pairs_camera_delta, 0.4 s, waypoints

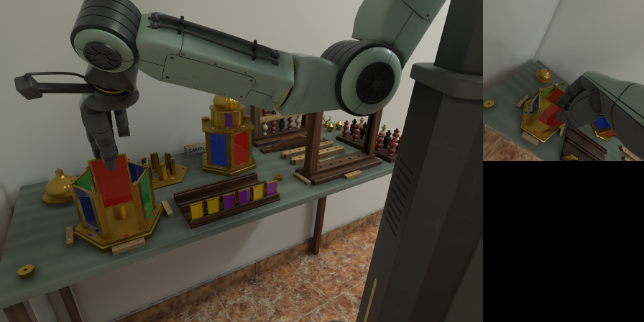R -247 -4 543, -5 86 50, -52 -45 73, 0, tips 19 46 148, 30 65 150, 8 63 150, -13 51 68. Base. Camera 423, -1 -90 -43

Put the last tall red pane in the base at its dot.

position x=+1 y=+47 z=+22 rotation rx=+0.0 ry=-0.1 rz=+0.1 thumb thumb_x=+1 thumb_y=+14 thumb_z=-5 index index_x=-1 index_y=-6 index_z=-2 middle middle_x=-1 middle_y=-7 middle_z=-3 ring ring_x=+0 ring_y=-1 ring_z=+1 | base forward=+0 left=+0 turn_left=+0.0
